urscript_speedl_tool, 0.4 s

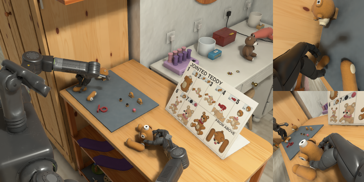R 57 986 937, -81 40 43, 46 -4 89, 31, tips 20 12 125, 15 72 125, 7 45 63, -11 43 56, -22 42 51. L -330 985 1345, -50 87 -7, 15 1 -99, 47, tips 15 -16 124, 24 -78 125, 6 -78 125, -10 -40 66, -22 -39 60. Base. Camera 1028, 0 61 80, 100 1 0

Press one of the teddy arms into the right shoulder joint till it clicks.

speedl(in_tool([0.000, 0.000, 0.000, 0.00, 0.00, 0.00]), a=5) # right
rq_move(213) # right
set_thumb([0.000, 0.000, -0.002]) # right
set_index([0.001, -0.002, -0.002]) # right
set_middle([0.000, 0.000, 0.000]) # right
set_ring([0.000, 0.000, 0.000]) # right
set_little([0.000, 0.000, 0.000]) # right
speedl(in_tool([0.005, 0.002, 0.026, 0.00, 0.00, 0.00]), a=5) # left
rq_move(130) # left
set_thumb([0.000, 0.000, 0.000]) # left
set_index([0.000, 0.000, 0.000]) # left
set_middle([0.000, 0.000, 0.000]) # left
set_ring([0.000, 0.000, 0.000]) # left
set_little([0.000, 0.000, 0.000]) # left
set_base([0.000, 0.000, 0.000])
